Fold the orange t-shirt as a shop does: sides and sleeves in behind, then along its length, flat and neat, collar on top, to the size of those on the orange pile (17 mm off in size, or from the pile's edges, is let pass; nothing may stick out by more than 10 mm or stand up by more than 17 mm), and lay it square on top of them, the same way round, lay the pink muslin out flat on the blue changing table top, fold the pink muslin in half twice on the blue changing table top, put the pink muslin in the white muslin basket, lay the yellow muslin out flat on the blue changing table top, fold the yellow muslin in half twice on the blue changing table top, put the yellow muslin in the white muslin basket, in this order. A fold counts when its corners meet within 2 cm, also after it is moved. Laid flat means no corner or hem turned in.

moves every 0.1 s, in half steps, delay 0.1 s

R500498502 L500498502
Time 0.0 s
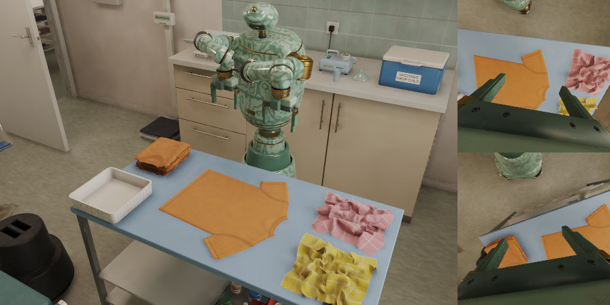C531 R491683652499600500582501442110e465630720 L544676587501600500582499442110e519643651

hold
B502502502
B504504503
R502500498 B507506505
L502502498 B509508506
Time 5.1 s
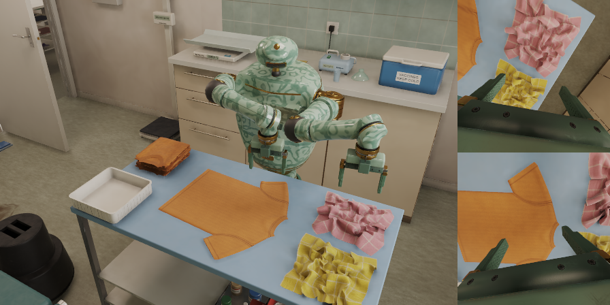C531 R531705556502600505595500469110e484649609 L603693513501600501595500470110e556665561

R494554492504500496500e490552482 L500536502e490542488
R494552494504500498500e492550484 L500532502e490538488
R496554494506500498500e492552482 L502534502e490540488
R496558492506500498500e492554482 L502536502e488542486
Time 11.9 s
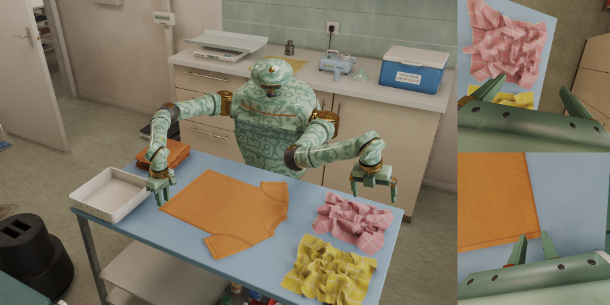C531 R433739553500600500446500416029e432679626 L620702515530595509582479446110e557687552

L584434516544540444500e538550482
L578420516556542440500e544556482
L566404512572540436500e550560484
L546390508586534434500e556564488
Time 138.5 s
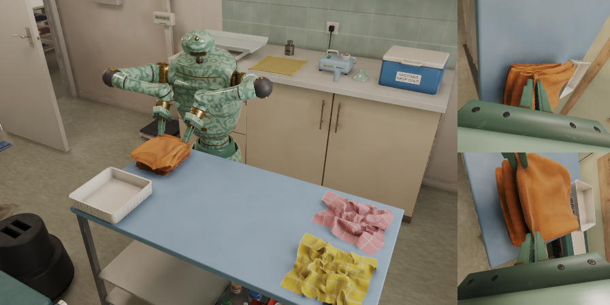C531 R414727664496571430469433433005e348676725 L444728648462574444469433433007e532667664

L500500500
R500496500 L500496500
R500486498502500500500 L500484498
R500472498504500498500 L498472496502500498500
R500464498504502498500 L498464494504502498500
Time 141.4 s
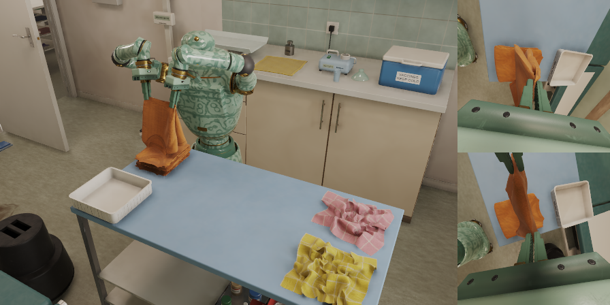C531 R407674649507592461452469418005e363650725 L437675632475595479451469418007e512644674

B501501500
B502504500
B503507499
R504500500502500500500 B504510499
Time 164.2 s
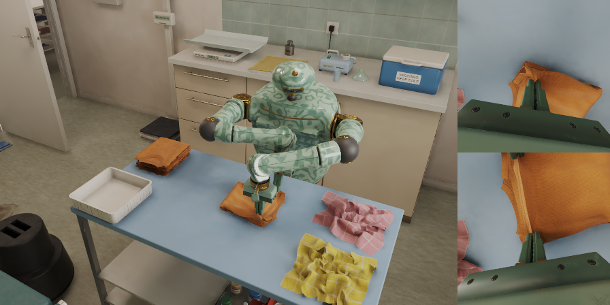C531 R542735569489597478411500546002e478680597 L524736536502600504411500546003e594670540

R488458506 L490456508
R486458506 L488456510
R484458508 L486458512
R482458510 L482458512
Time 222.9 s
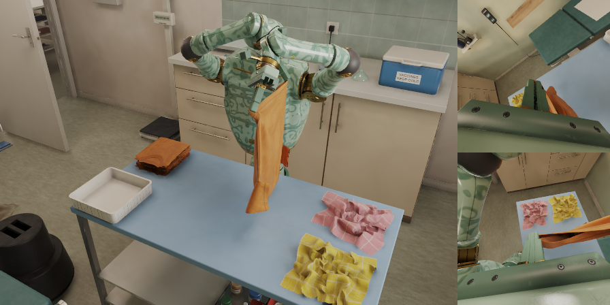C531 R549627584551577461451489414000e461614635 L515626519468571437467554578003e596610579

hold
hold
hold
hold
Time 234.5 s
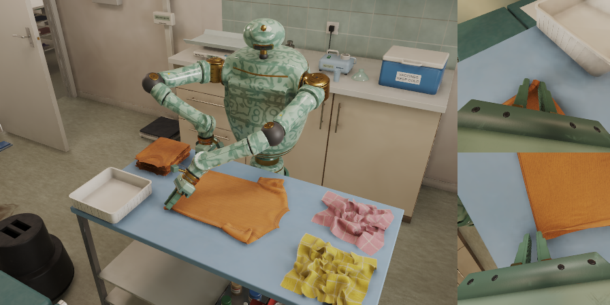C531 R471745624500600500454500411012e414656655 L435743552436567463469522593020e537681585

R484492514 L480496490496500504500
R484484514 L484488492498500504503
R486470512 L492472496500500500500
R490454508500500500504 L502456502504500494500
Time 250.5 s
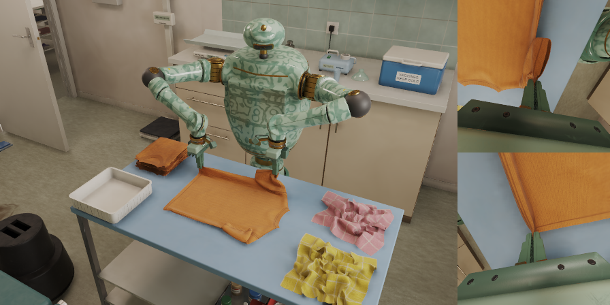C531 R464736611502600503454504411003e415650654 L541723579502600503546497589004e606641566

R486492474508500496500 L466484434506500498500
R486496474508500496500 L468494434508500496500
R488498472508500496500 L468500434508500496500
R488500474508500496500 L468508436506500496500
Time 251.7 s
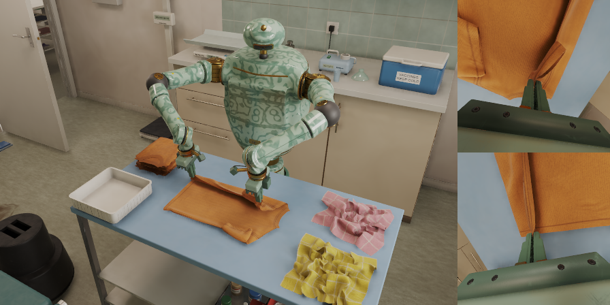C531 R457738597509598518455520413002e421654646 L524731545509598518545479587004e580650563

R498514496506500498500 L496536488504500498500
R498512498504500498500 L496534494504500498500
R500508500504500498500 L498528498502498498500
R500504502 L500516500
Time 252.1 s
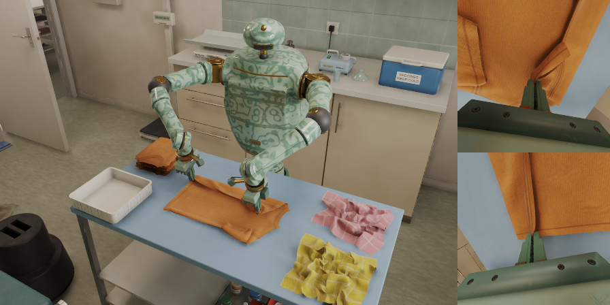C531 R456741596511597522456525414002e422656643 L523739542511597522545475586004e574657563

L500504500500500500500
hold
R500500500
hold
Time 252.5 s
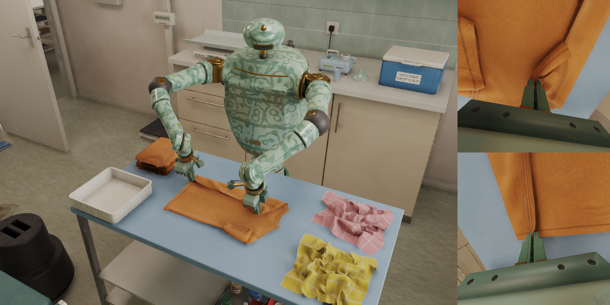C531 R456742596511597523456526414002e423657643 L523741542512597523544474586004e573659564

hold
R500502498496502500500 L502502502494500502500
R500504494492502502500 L504504504490500504500
R498504494492500504500 L504506504488500506500
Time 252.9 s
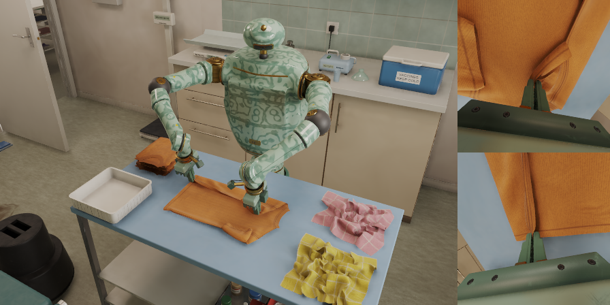C531 R456743596511597521455524414002e423657643 L523742542511597520544477587004e574658563

R498504494492500504510 L502506502488500506509
R496504496490500506500 L500504502486496508500e524486498
R498502498488500506505 L498500502484492508507
R498500498486500508500 L498500502484482506500
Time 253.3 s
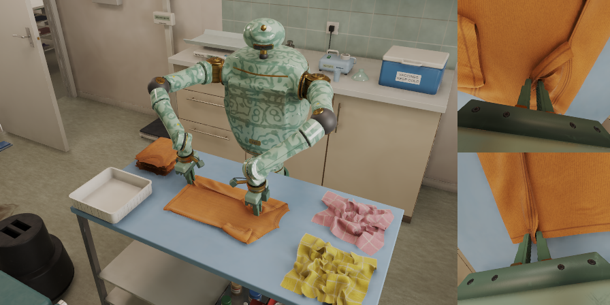C531 R455744594508599515454516413018e422657644 L523743542505599510544488589019e579657563

R498500494484500508500 L494502500486476504500
R494502488484500508500 L484502500490470504500
R492502486486500506500 L476502500492468504500
R490502482490500504500 L470502502494468502500
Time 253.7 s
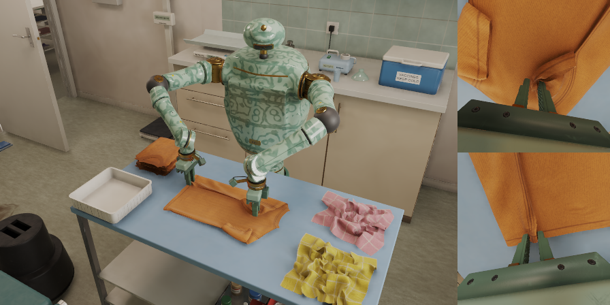C531 R455744592502600503454504411018e420656646 L521744542501600502527498596019e581655563

R488500480494500504500 L466500500498470500500
R488500478 L462500498500480500500
R488500476 L462500496
R488498476 L464500492
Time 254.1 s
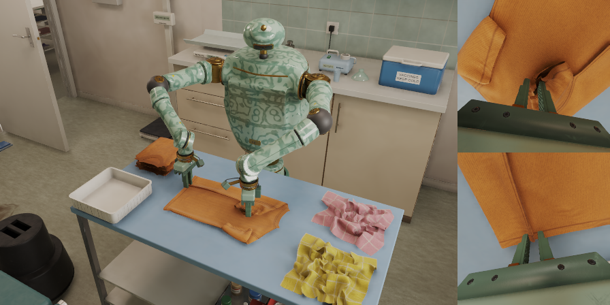C531 R452744588500600500454500411018e421656645 L513744542501600500509500600019e576657563

R488496476 L466498490
R488492478 L472494490500504500500
R488488478500500500503 L476488490500510502500
R488476478 L486478486498516502500
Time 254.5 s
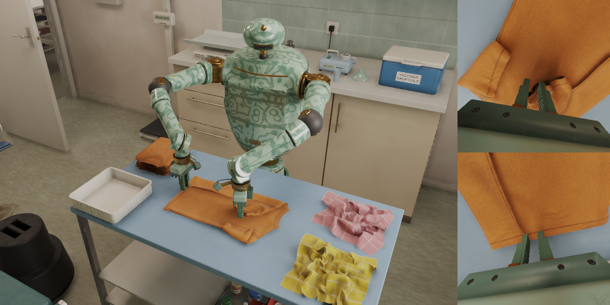C531 R449743582500600500454500411021e423657643 L506743539500600501512499599019e567659565

R488464476500500500503 L496464484498520500506
R486448474 L510446480500522500500
R486440474 L518438480500522500500
R492456482 L516458488500514500500
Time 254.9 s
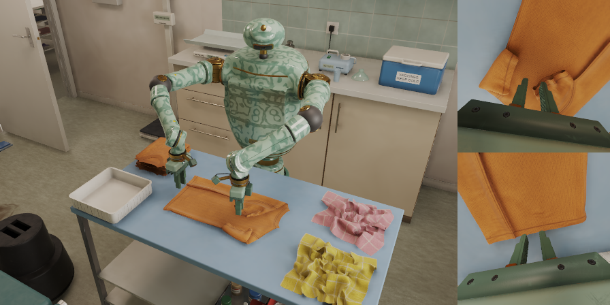C531 R446735577500600500454500411024e424654642 L507735536500600500525500597025e567655565

hold
hold
L500498500
hold
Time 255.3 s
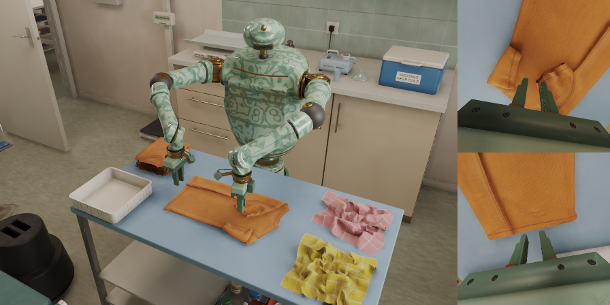C531 R446731576500600500454500411024e425651641 L508731535500600500530500596025e569652565

R500498502
R500498502e496498502 L500498500e502502498
Re494500502 Le506504494
R500498500e492504502 Le508506492
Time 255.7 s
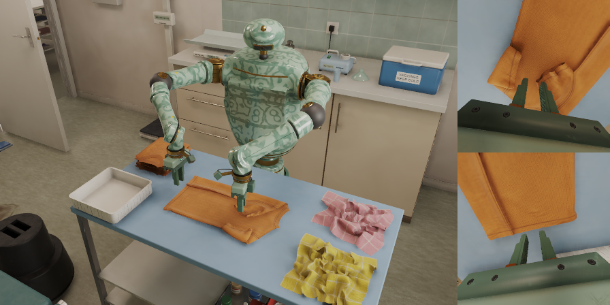C531 R446731576500600500454500411024e425651641 L508731535500600500529500596025e569652564

R500494500e490506502 L500496502e508506492
Re488510502 Le508508492
Re486512502 Le510510490
Re486514502 L502498500e510512488
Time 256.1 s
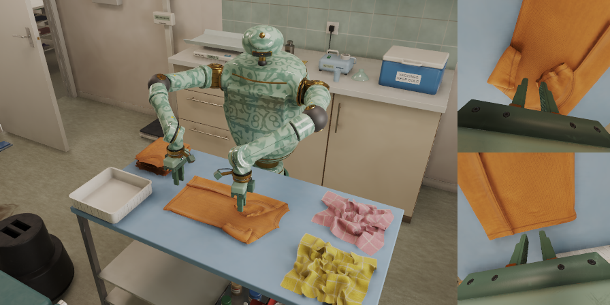C531 R446731576500600500454500411024e422654641 L508731535500600500529500596025e571654562

R502498500e486514502 Le510514488
Re486516502 Le510514490
Re486518502 Le510516490
Re488518500 Le508518490
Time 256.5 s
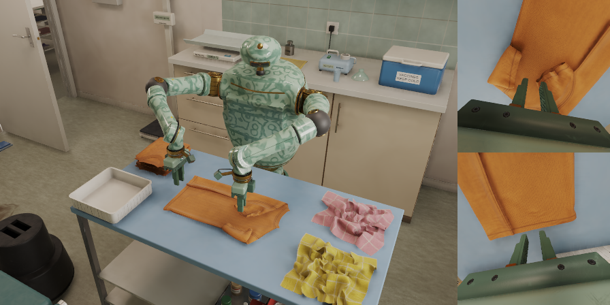C531 R446731576500600500454500411024e420656641 L508731535500600500529500596025e573657560

R502500502500500500500e488516500 Le508518490
Re488518500 Le508516490
R500500502e488518500 Le506518490
Re490518500 L500498502e506516492
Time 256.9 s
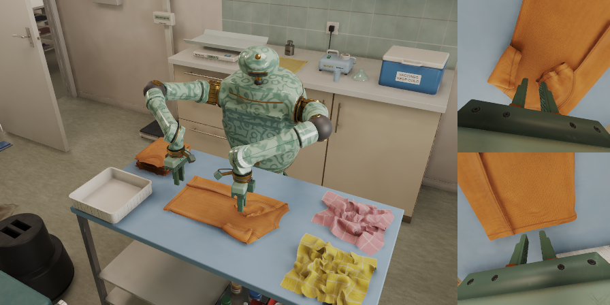C531 R446731576500600500454500411024e417661641 L508731535500600500529500596025e575661557

Re492514500 L500500502e504514494
Re494512498 Le504510496
R502502502
Re496508498 Le500510496
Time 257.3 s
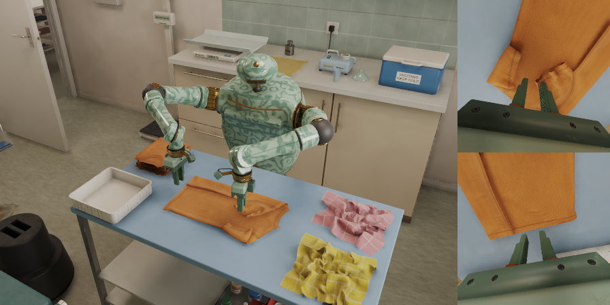C531 R446731576500600500454500411024e416663641 L508731535500600500529500596025e576663556

R502500500 L500500502
L502502502
R500498500
R500500502
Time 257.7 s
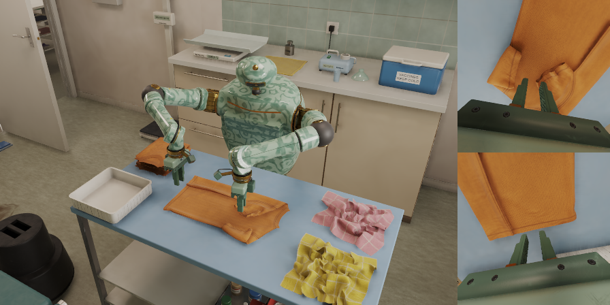C531 R446731576500600500454500411024e415664641 L508731535500600500529500596025e576665556

hold
hold
R496500488 L504500486500504500500
R490500472 L506498470502506500503
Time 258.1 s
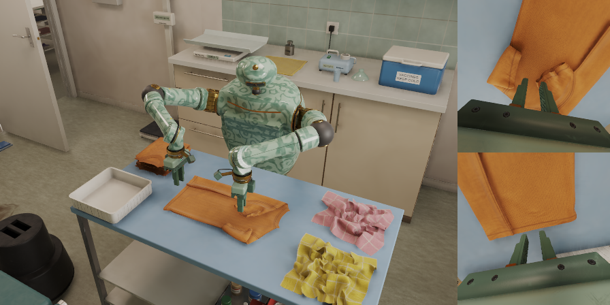C531 R445731575500600500453500412024e416665640 L508731534500600500530500595025e576665556

R486502460502498498500 L510500456502508500500
R484502456502498498503 L510500450502510500500
R482502454502500500500 L510500448502510500500
R482502454502500500500 L510500446502510498505
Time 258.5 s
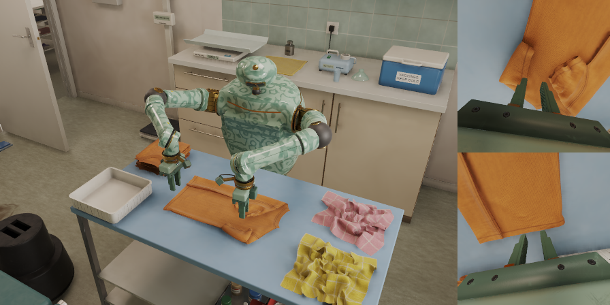C531 R442732567501600501454502411027e419666636 L510731525500600502536498593028e575666555

R482504454 L508500446500512498500
R482508456502500500500 L506502450500512500500
R484514462502500500500 L504510458502510500500
R488520468 L504520464504506498500
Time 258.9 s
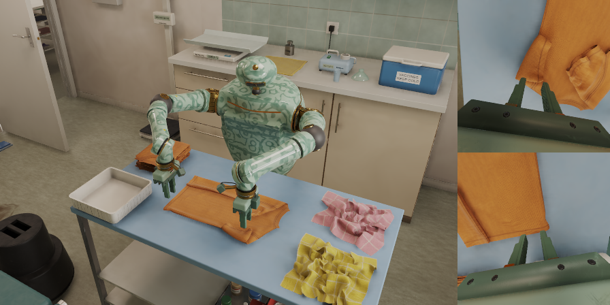C531 R438734556502600504454504411027e428671626 L512732513501600504544496590033e568670555

R488524474500500500500 L502526472504504498500
R490524480502500498500 L500526478502504498500
R496514490 L500516488
hold
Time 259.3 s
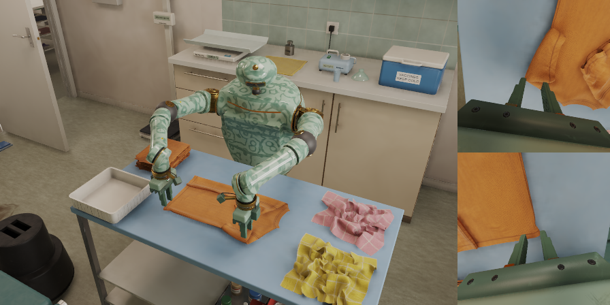C531 R436738552503600505454506411027e431675622 L512737508503600506546493588033e562675555

R500498500 L502498500
hold
hold
R496508502498500502500 L496508498
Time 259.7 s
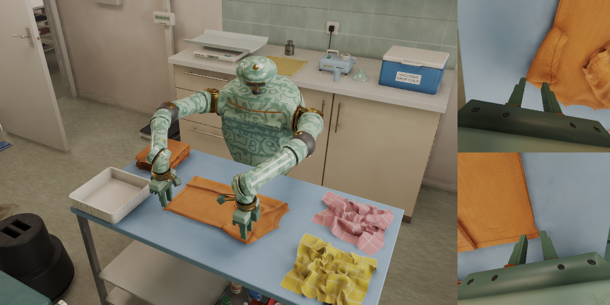C531 R436738551503600505454506411027e432676621 L512737507503600506546493588033e561675555

R492516502 L494516494
R492520502 L494520496502500498500
R494520502 L498520498504500498500
R496516504 L500518500
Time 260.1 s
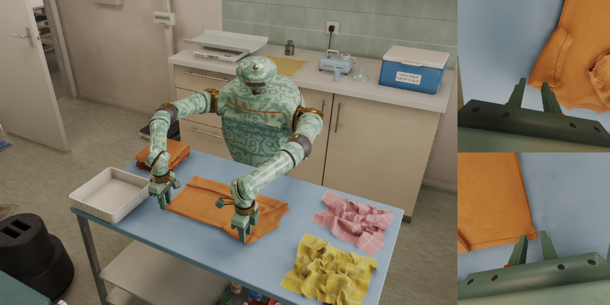C531 R435742552502600504454505411027e431677621 L511741506504600507546492588033e558678555

R500514502 L500516502
hold
R500502500 L500502500
R500498502
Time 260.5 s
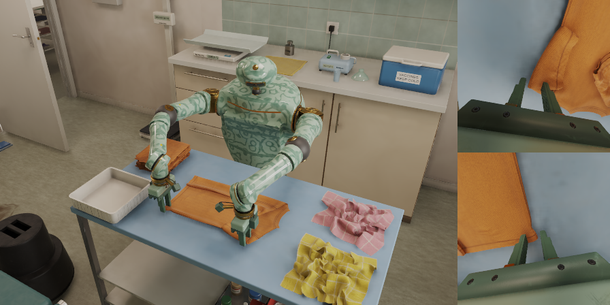C531 R435745552502600504454505411027e431679621 L511744506504600508546491588033e557681555

hold
hold
R500502502 L502500502
R500504502 L502502502
R500506502 L502504502
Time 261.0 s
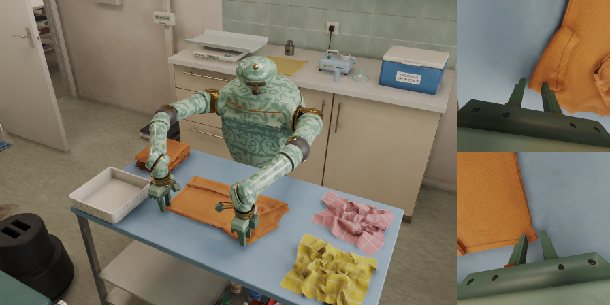C531 R435745552502600504454505411027e430679621 L511744506504600508546491588033e557681555

R500504500 L500506502
R500504502 L500506502
R502504502 L500504502
R502504502 L502504502
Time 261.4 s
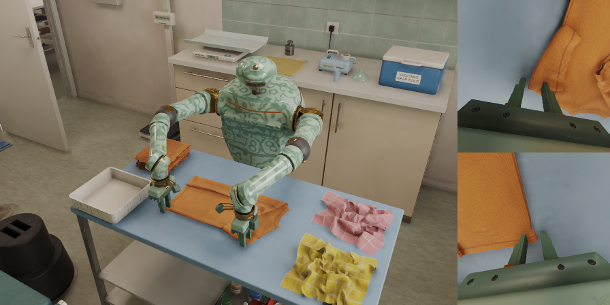C531 R435746552502600504454505411027e430680621 L511745506504600508546491588033e557681555

L502506502
R500506502 L500506502
L500506502
hold
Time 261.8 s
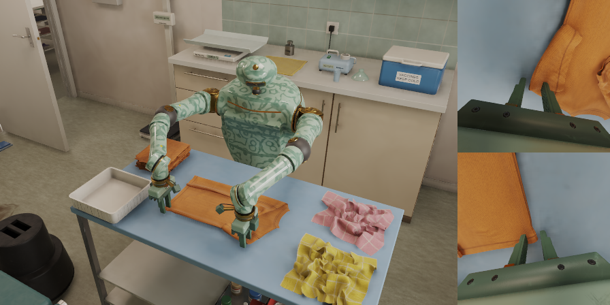C531 R435746552502600504454505411027e430680621 L511746507504600508546492588032e558682555

hold
hold
R502504500 L500504500
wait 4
R500506502500500500496 L500504502500498500495
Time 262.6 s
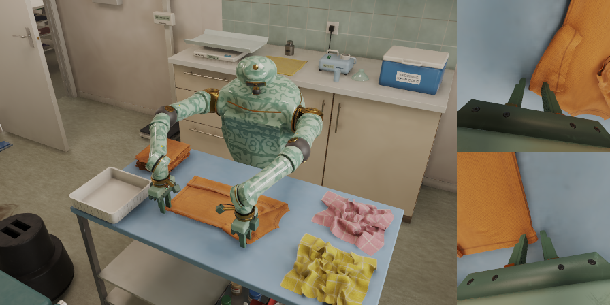C531 R435746552502600504454505411027e430680621 L511746507504600508546491588032e557682555

R502506502502500500500 L502506504
R502504504502500500494 L502504504502500498492
R502504504502500500500 L502504504504502498500
R502506504502500498496 L502506504504500498495
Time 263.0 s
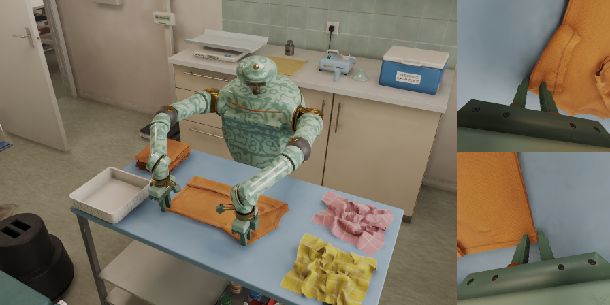C531 R435746552502600505454506411019e431680621 L511746507505600509545490589023e558682555

L502504506504500498500
R502504504502500500496 L502504504502500498495
R504504506504500498500 L504506506
R502506504504500498497 L504506504500500500497
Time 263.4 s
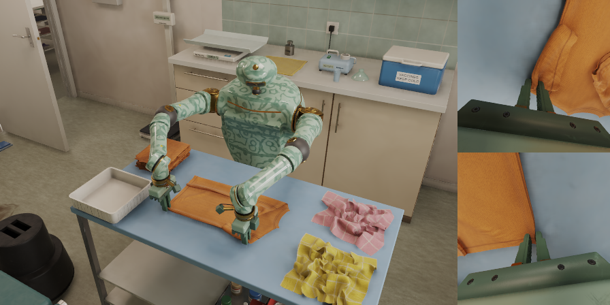C531 R435746553503600507454507411011e430680621 L512746508506599511545488588013e557682555

R504506506504500498500 L504504506
R502506504504500498497 L504504506500500500497
R504504506 L504504506
L504506504
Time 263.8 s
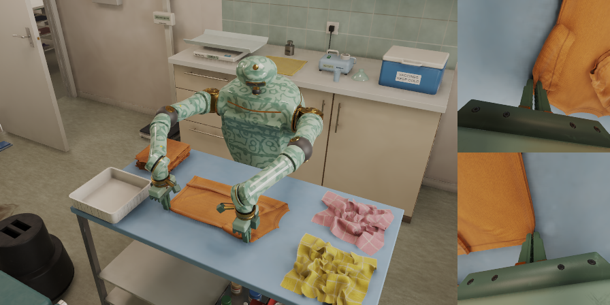C531 R436746554505599509454510412002e431680621 L512746509505599511545488588006e559681555

R502506504
R502506504 L502504504502500498495
R502504504 L502504504
hold
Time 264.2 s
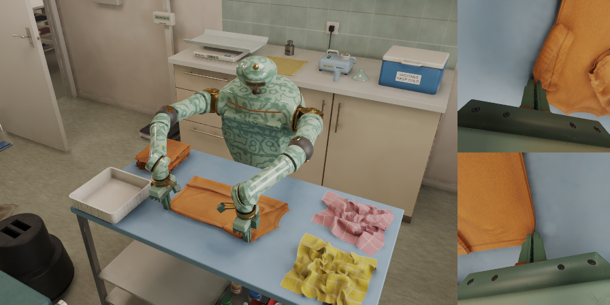C531 R436746554505599509454510412002e431680621 L513746510505599511545488588004e560681555

hold
hold
R502506502 L502506502
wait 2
R502498502500500502500 L502494502498500500500
R502488504498500502500 L502482504
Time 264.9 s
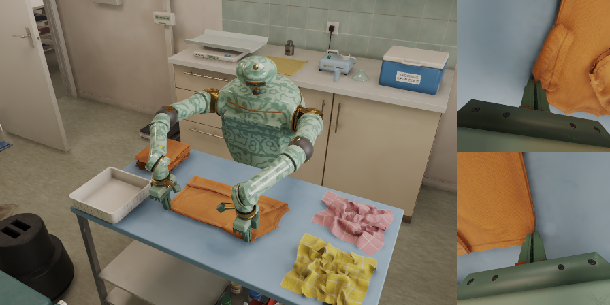C531 R436746554504600509454510412002e431679621 L513746510506599511545488588004e560680555

R504482506494500502500 L504474506496500502500
R504478508492500502500 L506470508
R504478510494500504500 L506470510496502502500
R504478510494500504500 L506472510496502502500
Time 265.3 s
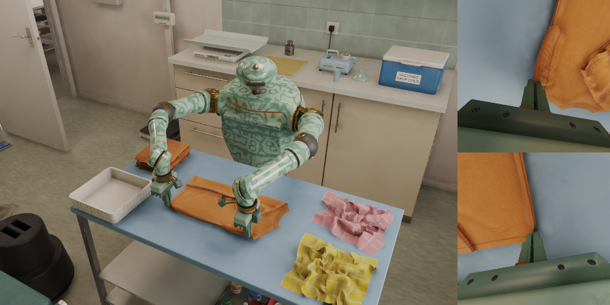C531 R436742555503600505454506411002e428677624 L513741511504600509545490589004e564677554

R508478514494500504500 L508470516494500504500
R510478518492500504500 L512470522492500504500
R512480522492498504500 L514470526492500504500
R512480524492500504500 L514476528492500504500
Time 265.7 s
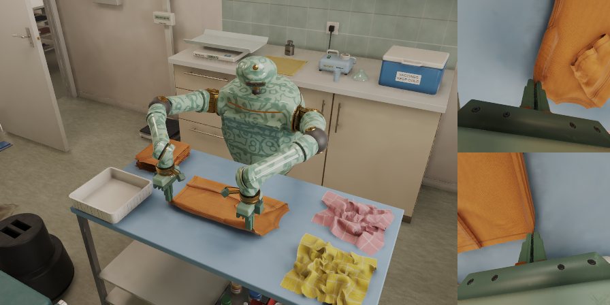C531 R438738558499600500454499411002e424672628 L515735514502600503546496589004e571671554

R512484528492500504500 L516482532490500504500
R514488530490500504500 L518484538490500506500
R514494530490500504500 L518490540490500506500
R514496528492500504500 L518498538490500506500
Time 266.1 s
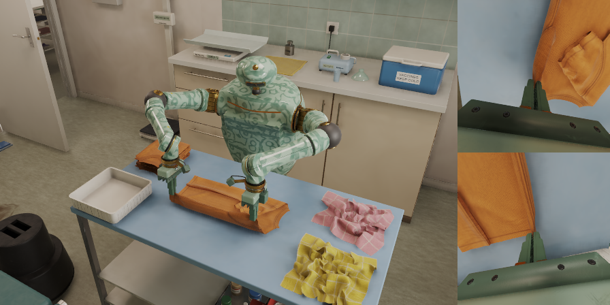C531 R441735564496600493454492411002e419668635 L518731521498600495546505589004e583666555

R514502526492500504500 L518510534488500506500
R514506526492500504500 L518516532488500506500
R512510524492500504500 L516518532490500506500
R508512520492500504500 L514518530490500506500
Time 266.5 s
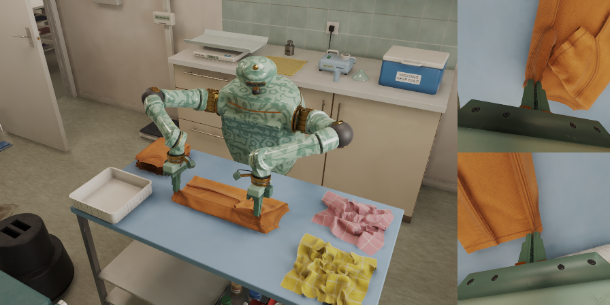C531 R443736569493599486455485412002e415667640 L522733529493599487546515588004e593666556

R506514516492500504500 L512520526490500504500
R506516514494500504500 L512522524492500504500
R506516510494500504500 L510520522494500504500
R504516506494500504500 L510516520494500502500
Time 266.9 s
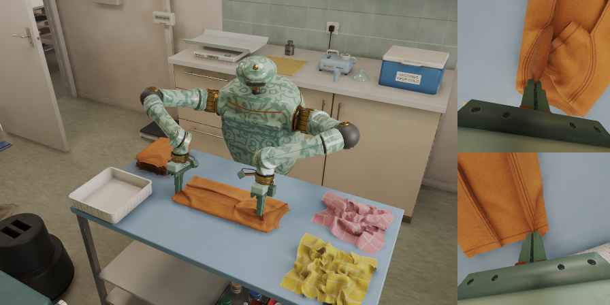C531 R445739573490598481455479413002e413668643 L524738534490598480545522586004e599668557

R502514504494500502500 L510514516496500502500
R500512504494500502500 L508510514496500502500
L504506510
hold
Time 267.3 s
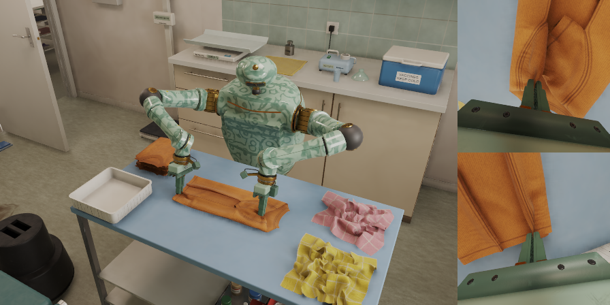C531 R445742573488597477456474414002e412669643 L526741537488597477545526586004e602669557

R502500500
hold
hold
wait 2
R500498506502500500500 L504500504
